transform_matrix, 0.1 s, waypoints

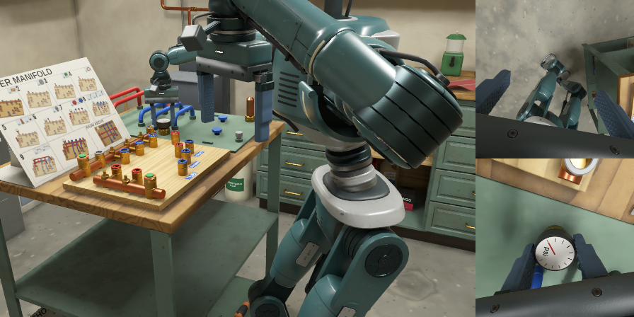R 413 -557 911, 0 1 -100, 100 0 0, 49. L 270 309 1186, 0 1 -100, 58 -82 0, 110. Base. Camera 340 953 1399, -11 -92 -39, -99 12 0
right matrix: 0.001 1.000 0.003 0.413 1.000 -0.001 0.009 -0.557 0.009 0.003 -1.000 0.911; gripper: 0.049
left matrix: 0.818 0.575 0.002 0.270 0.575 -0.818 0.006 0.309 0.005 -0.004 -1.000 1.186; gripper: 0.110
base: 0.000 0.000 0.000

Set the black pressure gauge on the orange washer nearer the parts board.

right matrix: 0.016 1.000 0.000 0.413 1.000 -0.016 0.004 -0.557 0.004 0.000 -1.000 0.917; gripper: 0.044
left matrix: 0.823 0.568 0.002 0.270 0.568 -0.823 0.006 0.309 0.005 -0.004 -1.000 1.187
base: 0.000 -0.001 -0.001
